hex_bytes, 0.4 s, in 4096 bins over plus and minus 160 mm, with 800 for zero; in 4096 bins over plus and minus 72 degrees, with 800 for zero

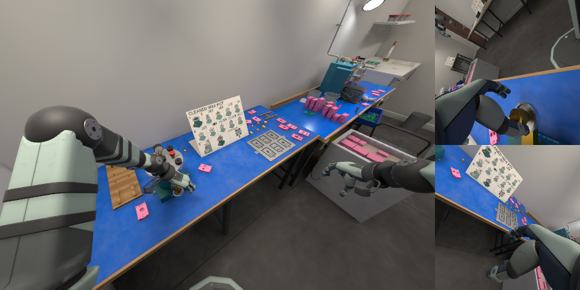R 393 424 275, 1 100 0, -9 0 100, 65, tips 13 1 105, 20 78 106, 6 78 106, -8 34 56. L -157 589 347, -10 99 14, -99 -12 9, 66, tips 13 1 104, 20 -77 106, 6 -77 105, -8 -34 55. Base. Camera 1501, 0 67 74, 100 0 0

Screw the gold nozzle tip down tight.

80D7FF7FA80080080032180080080080080080080080080080080080078E7718038008008004F27F67E3802800800800800800800800800800800800800
